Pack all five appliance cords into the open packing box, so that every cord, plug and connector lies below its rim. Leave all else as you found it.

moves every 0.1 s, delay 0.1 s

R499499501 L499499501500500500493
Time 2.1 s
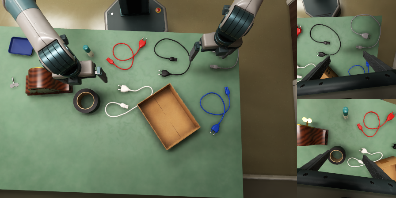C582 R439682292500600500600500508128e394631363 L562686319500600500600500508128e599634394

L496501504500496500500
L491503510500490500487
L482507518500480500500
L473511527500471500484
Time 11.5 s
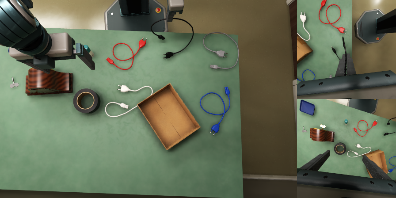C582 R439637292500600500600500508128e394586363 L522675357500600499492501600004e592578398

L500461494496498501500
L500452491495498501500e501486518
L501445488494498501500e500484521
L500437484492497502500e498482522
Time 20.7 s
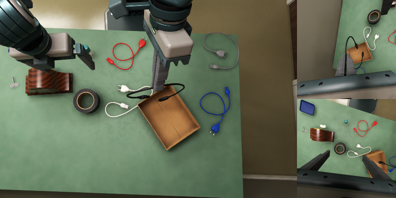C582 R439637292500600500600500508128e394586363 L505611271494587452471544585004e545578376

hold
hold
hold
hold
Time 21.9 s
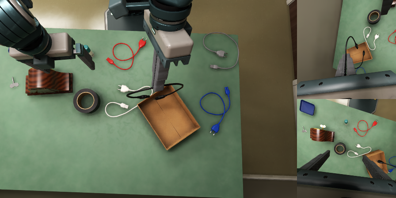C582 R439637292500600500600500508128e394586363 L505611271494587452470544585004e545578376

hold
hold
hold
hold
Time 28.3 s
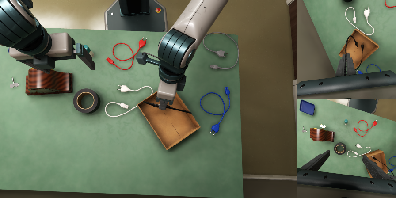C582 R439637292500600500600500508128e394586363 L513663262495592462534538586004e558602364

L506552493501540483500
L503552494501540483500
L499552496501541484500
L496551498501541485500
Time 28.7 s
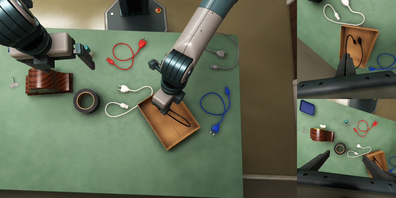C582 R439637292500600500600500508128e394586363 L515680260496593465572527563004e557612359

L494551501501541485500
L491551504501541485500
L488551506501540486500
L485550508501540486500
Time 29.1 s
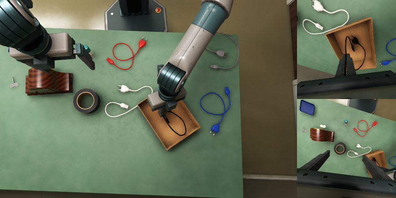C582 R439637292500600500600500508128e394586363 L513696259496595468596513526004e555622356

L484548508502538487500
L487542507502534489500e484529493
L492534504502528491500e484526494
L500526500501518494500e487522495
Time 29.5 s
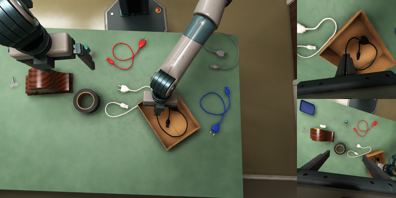C582 R439637292500600500600500508128e394586363 L508710261497596471599500487004e552630354

L505520496500510497535e490520496
L502513497500504499500
L497507499
L494502501
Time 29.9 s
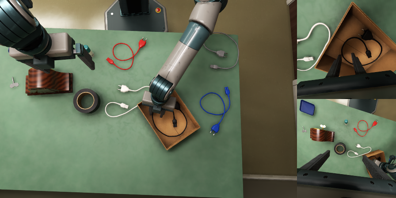C582 R439637292500600500600500508128e394586364 L509717260497596473597496475039e550634353

hold
L498499502
hold
hold
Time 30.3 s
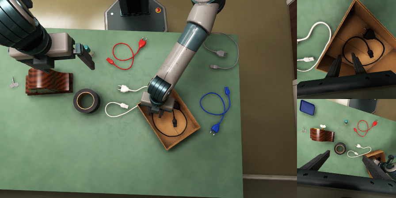C582 R438637292500600500600500508128e394586364 L507717260497596473597496475039e549634353

L501488502
L501475502
L501456502
L501442503
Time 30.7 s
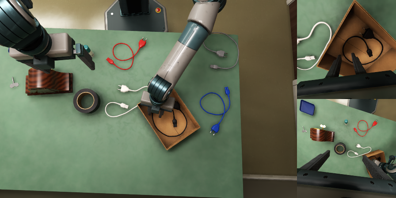C582 R439637292500600500600500508128e394586363 L507712260497596472597496475039e550631353

L505435510
L512436518500498500500
L520450530501487502500
L529467541503473504500e537462519
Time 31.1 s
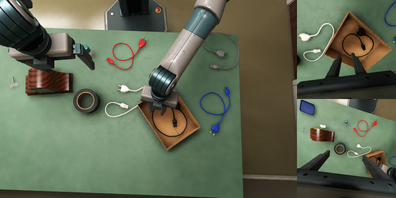C582 R438637292500600500600500508128e394586363 L510693264497596472597496478039e555619357

L537484554504463505500
L544494564504458506497
L549500571504456506500
L551502575505455507500
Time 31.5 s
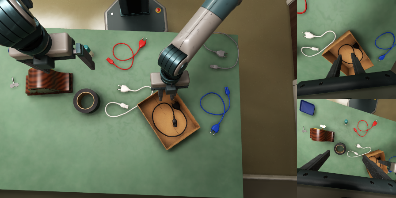C582 R439637292500600500600500508128e394586363 L522689281502597474598502518036e571607365

L552503577505455507500e552475537
L552503577506455506500e553483538
L551503577506455506500e555492539
L551503577506455506500e559504540
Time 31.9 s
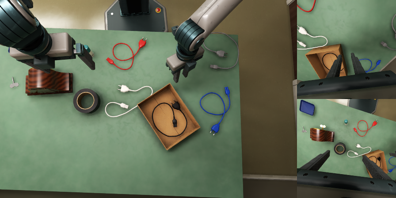C582 R439637293500600500600500508128e394586363 L538690303506598481579507561036e589600378

L551503577505455506500
L551503577505455506497e558510547
L550503577505455506497e558515550
L549503577505455506500e559525553
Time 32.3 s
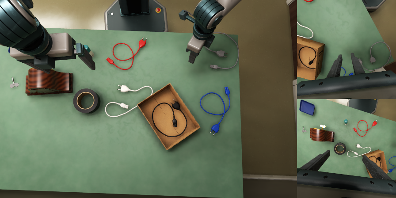C582 R439637292500600500600500508128e394586363 L553691326507599488542508590033e607602392

L549503576505455506500
L548503575505455506500
L544504568505454506500
L537507561505454506500e539534554
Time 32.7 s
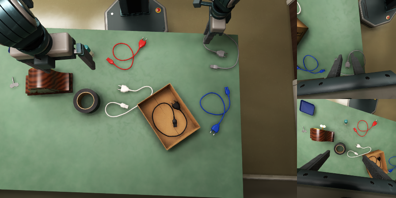C582 R439637292500600500600500508128e394586363 L568692348504600495496506600033e625610412

L531513551505462505500e533540545
L526522544504472503500
L522534535503484502500
L517543527
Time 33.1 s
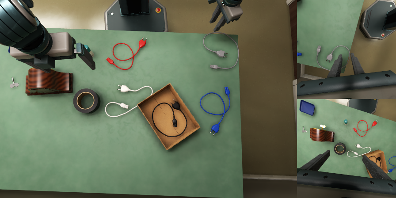C582 R439637292500600500600500508128e394586363 L578698362500600499462501593033e635622425

L510544517501497500500
L505538510e505524502
L501525505
hold
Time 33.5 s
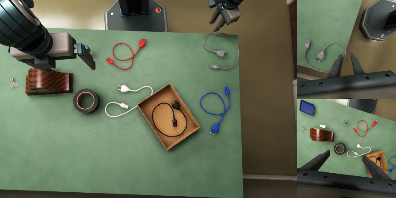C582 R439637292500600500600500508128e394586363 L580710367500600500460500591033e637629428

hold
L499500501
hold
hold
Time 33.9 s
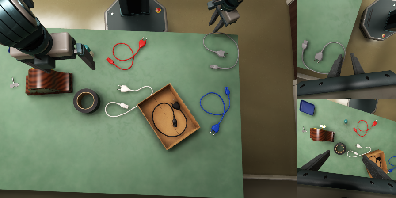C582 R439637292500600500600500508128e394586363 L580711367500600500460500592033e637631428

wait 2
L498499500
hold
L497498500
L498498500
hold
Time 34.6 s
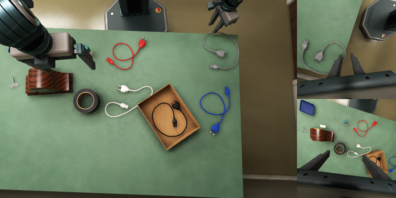C582 R439637292500600500600500508128e394586363 L580711366500600500460500592033e637630428

hold
L500508500500503500500
L500517499500506500500
L500525498500508500500
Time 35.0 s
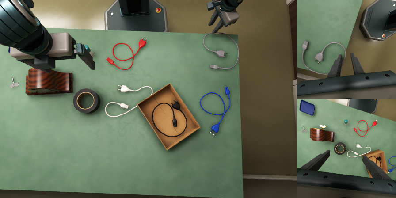C582 R439637293500600500600500508128e394586363 L580713366500600500462500592033e637631427

L500526497499509500500
L500522498500507500500
L500516499499506500500
L500510500
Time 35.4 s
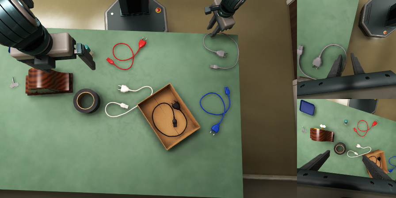C582 R439637292500600500600500508128e394586363 L580721365500600500469500595033e637633426

hold
L499502500
hold
L499500501
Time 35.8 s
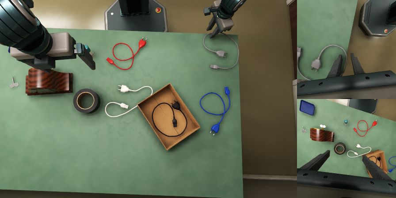C582 R439637293500600500600500508128e394586363 L580722365500600500471500596033e637634426

L499499501500500500467
hold
hold
hold
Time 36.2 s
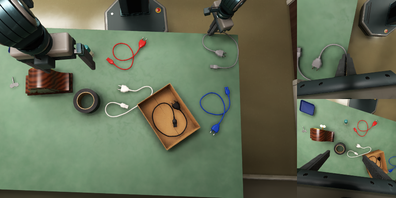C582 R439637292500600500600500508128e394586363 L580722365500600500471500596004e637634426

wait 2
L499496500
L499492499
L500485498
L500479497499501499500
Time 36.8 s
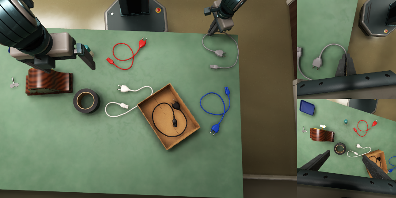C582 R439637292500600500600500508128e394586363 L580721365500600500471500596004e637634426

L500470495e499489500
L500463494499502499500e499485501
L500454492498502500500e496482499
L501446491498502500500e496480500
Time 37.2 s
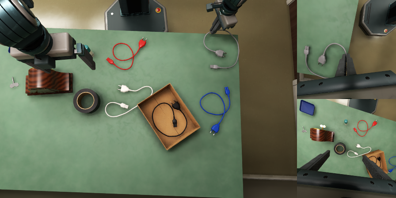C582 R439637292500600500600500508128e394586363 L581711363500600498473502596004e637630427

L501437490498502499500
L502429490498503499500
L502421490497504499500
L502415490496505499500e492470499
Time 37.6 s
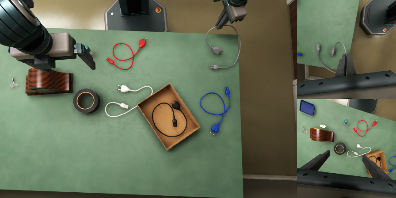C582 R439637292500600500600500508128e394586363 L582691359501600496475504597004e636624428

L501412490494507499500e492468501
L500411490493509498500e491467501
L498411490492510498500e489467499
L496411489491510498500e487466496
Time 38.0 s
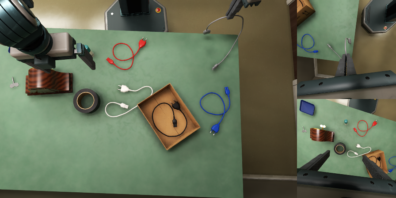C582 R439637293500600500600500508128e394586363 L582664356501599489483511598004e634614429

L492414486491510498500e484464492
L488417483492510498500e481463488
L483423478492509498500e477462483
L478429474492509498500e474462479
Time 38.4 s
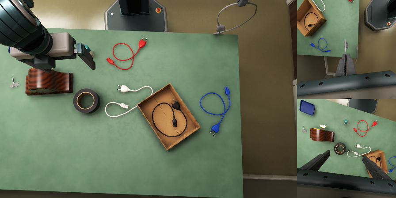C582 R439637293500600500600500508128e394586363 L580639350501598480494520598004e628603426

L473438469492509498500e471464475
L468445464492509498500e468465472
L463454459492508498500
L458462454492508499500
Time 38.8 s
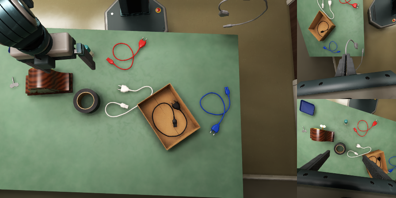C582 R439637292500600500600500508128e394586363 L571621340500596473504527596004e619592419

L453471450493507499500
L450478446493507499500
L447485444493506499500
L445490443493506499500e453485456
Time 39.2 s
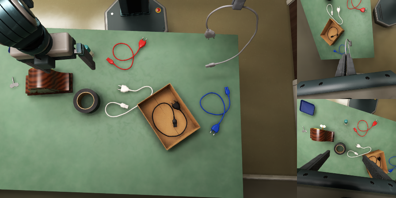C582 R439637292500600500600500508128e394586363 L557613324499594466511533594004e607585406

L444494442493506499500e450488456
L444496441494506499500e448491457
L444498441494506499500
L444499442494506499500
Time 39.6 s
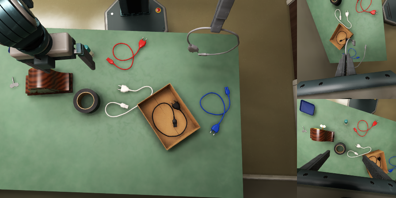C582 R439637292500600500600500508128e394586363 L540612306498592462517538591004e591581393

L446500444494505499500
L449500447494505499500
L454500452495505499500
L458499457495504499500
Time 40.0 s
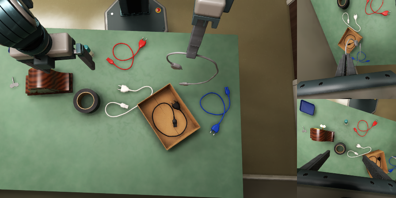C582 R439637292500600500600500508128e394586363 L524612289496590457523542588004e574582382

L464499463495504500500
L469499468
L475499474496502500500
L480498479497502500500
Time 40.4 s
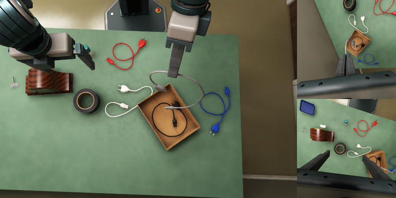C582 R439637292500600500600500508128e394586363 L513612278495589454526545585004e561584375

L486499485
L491499490
L495499495
L498499499499500500500
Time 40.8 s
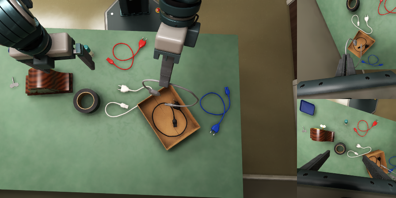C582 R439637292500600500600500508128e394586363 L509612273494588453527547584004e555585373

L499499501
hold
hold
hold
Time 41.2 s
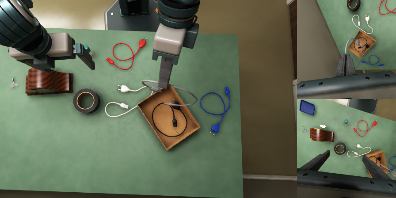C582 R439637292500600500600500508128e394586363 L509612273494588453527547584004e555585373

hold
L501499503
hold
hold
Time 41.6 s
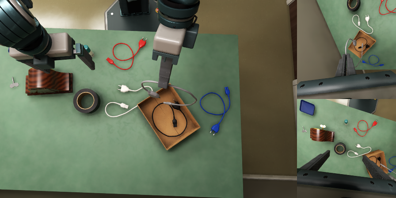C582 R439637292500600500600500508128e394586363 L509612273494588453527547584004e555585373

hold
L501499502
hold
hold
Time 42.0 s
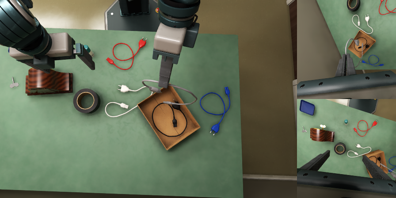C582 R439637292500600500600500508128e394586363 L509612273494588453527547584004e555585373

hold
hold
hold
hold
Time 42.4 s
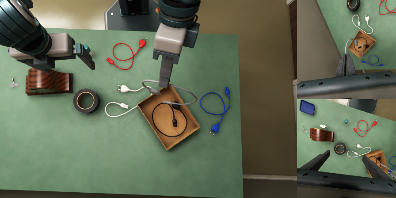C582 R439637292500600500600500508128e394586363 L509612273494588453527547584004e555585373

hold
hold
hold
hold
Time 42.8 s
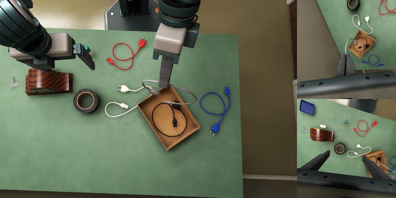C582 R439637292500600500600500508128e394586363 L509612273494588453527547584004e555585373

hold
hold
hold
hold
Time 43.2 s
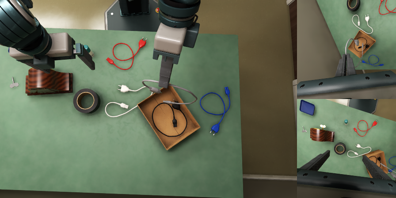C582 R439637292500600500600500508128e394586363 L509612273494588453527547584004e555585373

hold
hold
hold
hold
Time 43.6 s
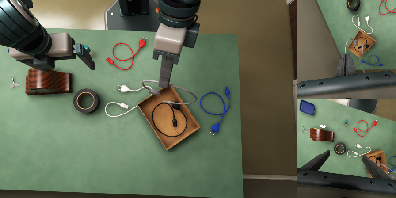C582 R439637292500600500600500508128e394586363 L509612273494588453527547584004e555585373

hold
hold
hold
hold
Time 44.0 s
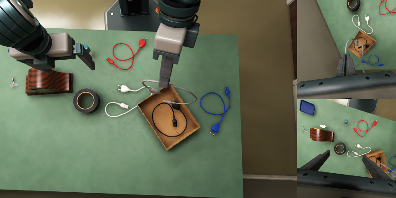C582 R439637292500600500600500508128e394586363 L509612273494588453527547584004e555585373

hold
hold
hold
hold
